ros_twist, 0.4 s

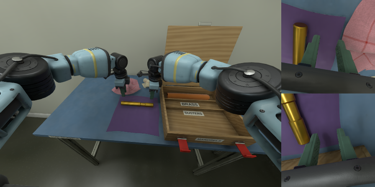R 644 -25 48, 1 4 -100, 100 0 1, 32. L 646 152 53, 0 -2 -100, 100 -1 0, 30. Base. Head 5 42. Camera 207 7 451, 74 6 -67, 9 -100 0

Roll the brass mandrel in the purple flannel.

right_twist: {linear: {x: 0.010, y: -0.006, z: -0.059}, angular: {x: -0.08, y: -0.01, z: 0.00}}
right_gripper: {position: 0.032}
left_twist: {linear: {x: 0.000, y: -0.003, z: -0.070}, angular: {x: 0.03, y: 0.01, z: 0.00}}
left_gripper: {position: 0.030}
cmd_vel: {linear: {x: 0.000, y: 0.000}, angular: {z: 0.000}}
head: {pan: 0.00, tilt: 0.00}
